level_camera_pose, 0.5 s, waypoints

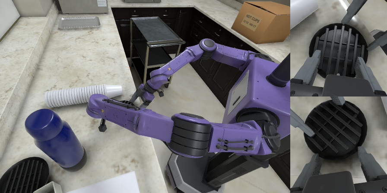R -12 612 484, -53 82 -24, -41 0 91, 77. L -87 592 433, 27 82 51, 89 0 -46, 72. Camera 636, 5 74 67, 100 -7 0
R497653371447582476459500591077 L478648358527582551589500454072

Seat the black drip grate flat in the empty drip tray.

R497654371448582477459500591077 L478652358526582551589500454062
